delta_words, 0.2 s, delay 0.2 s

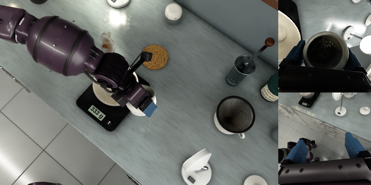R 51 680 -259, 2 60 80, 100 3 -5, 94. L 9 825 250, 41 89 -18, 61 -41 -67, 88. Camera 996, 1 95 32, 100 -1 0

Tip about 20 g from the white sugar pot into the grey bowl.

R right 0 L left 36 up 7 away 20 tipnear 18 ccw 2 tipleft 3 close 10
